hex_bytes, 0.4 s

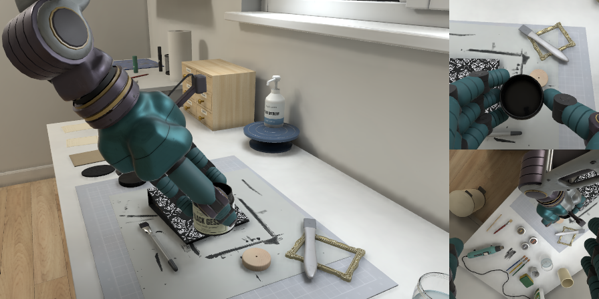R -107 -50 392, 0 100 0, 32 0 95, 202, tips 0 -119 232, 37 116 235, 0 116 235, -37 116 235. L -22 331 559, 53 80 29, 49 0 -87, 66, tips 0 44 231, 37 -35 232, 0 -49 235, -37 -39 233. Camera 465, 0 39 92, 100 0 0

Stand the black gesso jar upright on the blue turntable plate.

7F880B8058008007FF000800800800800800800800800800800800800A814BD9E38BC7F06F2BF8800800800800800800800800800800800800
